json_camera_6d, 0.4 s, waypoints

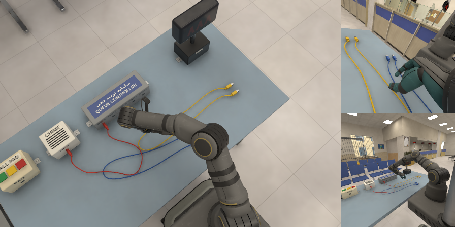R -5 56 1156, 24 2 97, 86 47 -22, 12, tips 13 22 104, 13 56 105, 5 37 63. Base. Camera 1183, 0 -35 -94
{"arm": {"position": [-0.005, 0.056, 1.156], "rotation": [0.457, -0.885, -0.090, 0.857, 0.465, -0.223], "gripper": 0.012, "thumb": [0.013, 0.022, 0.104], "index": [0.013, 0.056, 0.105], "middle": [0.005, 0.037, 0.063]}, "base": [0.000, 0.000, 0.000]}

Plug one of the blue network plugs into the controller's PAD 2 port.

{"arm": {"position": [0.095, 0.068, 1.168], "rotation": [0.789, -0.555, -0.262, 0.443, 0.811, -0.382], "gripper": 0.011, "thumb": [0.013, 0.022, 0.104], "index": [0.013, 0.056, 0.105], "middle": [0.004, 0.037, 0.062]}, "base": [0.000, 0.000, 0.000]}
